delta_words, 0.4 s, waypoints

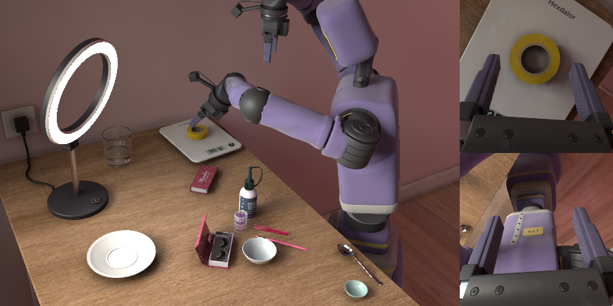R 125 538 1340, 0 100 0, 26 0 97, 68. L -56 778 1411, -53 79 32, 52 0 86, 68. Camera 859, 2 54 84, 100 -4 0

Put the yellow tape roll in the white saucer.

R right 0 L right 1 up 7 near 1
